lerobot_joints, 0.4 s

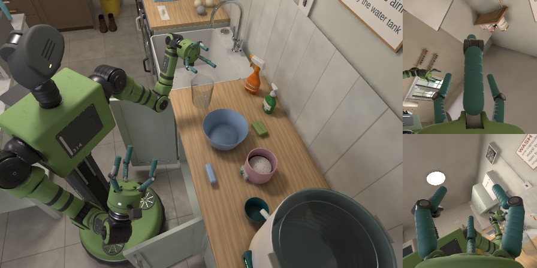R joints 24 -7 -1 116 -58 62 -34, 396 -33 1400, -10 67 74, 95 30 -14, 91. L joints 12 29 79 119 -75 94 -49, 333 457 1323, 89 -41 18, 33 87 36, 91. Torso joints 840. Camera 684 -251 1969, -25 52 -82, 87 49 4
{"right_j1.pos": 24.0, "right_j2.pos": -7.0, "right_j3.pos": -0.6, "right_j4.pos": 116.0, "right_j5.pos": -57.7, "right_j6.pos": 62.0, "right_j7.pos": -33.9, "right_grip.pos": 89, "left_j1.pos": 12.1, "left_j2.pos": 29.3, "left_j3.pos": 79.0, "left_j4.pos": 119.4, "left_j5.pos": -75.0, "left_j6.pos": 93.6, "left_j7.pos": -48.7, "left_grip.pos": 89, "t1.pos": 840.3}

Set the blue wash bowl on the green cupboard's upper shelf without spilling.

{"right_j1.pos": 17.5, "right_j2.pos": -8.2, "right_j3.pos": -14.5, "right_j4.pos": 115.2, "right_j5.pos": -52.0, "right_j6.pos": 41.6, "right_j7.pos": -23.1, "right_grip.pos": 80, "left_j1.pos": 13.9, "left_j2.pos": 22.3, "left_j3.pos": 78.5, "left_j4.pos": 109.0, "left_j5.pos": -78.6, "left_j6.pos": 97.4, "left_j7.pos": -83.6, "left_grip.pos": 80, "t1.pos": 840.1}
